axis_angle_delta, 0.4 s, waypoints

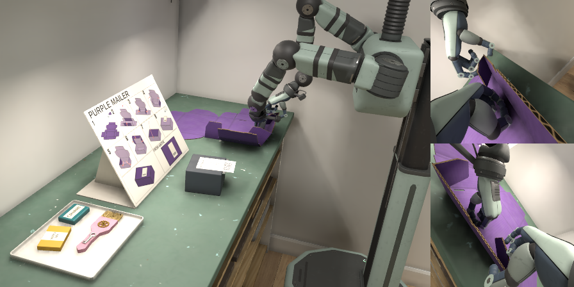R 406 -201 52, 0 1 -100, 99 12 1, 30, tips 13 10 91, 13 69 91, 5 36 62, -8 34 55. L 444 -109 -2, 0 -2 -100, 3 100 -2, 0, tips 15 -34 88, 17 -42 89, 5 -37 57, -9 -34 51. Base. Camera 269 1548 699, 19 -89 -41, -97 -24 7

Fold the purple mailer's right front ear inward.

right position: 0.4 -0.2 -0.2; rotation: 0.03 0.10 -0.99 0.8; gripper: 3.0; thumb: 0.0 0.0 0.0; index: 0.0 0.0 0.0; middle: 0.0 0.0 0.0; ring: 0.0 0.1 0.0
left position: 0.0 0.3 -1.0; rotation: 0.97 0.15 0.21 0.8; thumb: 0.3 -1.8 -1.2; index: 0.3 1.5 -1.1; middle: 0.0 0.0 -0.4; ring: 0.0 -0.1 -0.3
base: 0.0 0.0 0.0
